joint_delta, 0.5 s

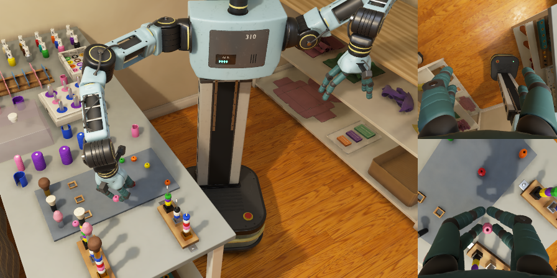R joints 97 53 -115 65 110 -87 -59, 502 -399 104, -24 10 -97, 39 92 0, 1, tips 18 -11 129, 19 6 128, -19 16 131, -19 -16 131. L joints -9 130 30 112 -47 90 -54, 385 276 361, 0 0 -100, 0 -100 0, 112, tips 19 66 131, 19 -66 131, -19 -66 131, -19 66 131. Torso joints 695. Base. Camera 1334 -246 1076, -73 10 -68, 10 99 4

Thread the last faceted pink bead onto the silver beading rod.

R516373542511476444408500t500500500i500500500m500490497r500509497 L501499500500500500500500 B500500500
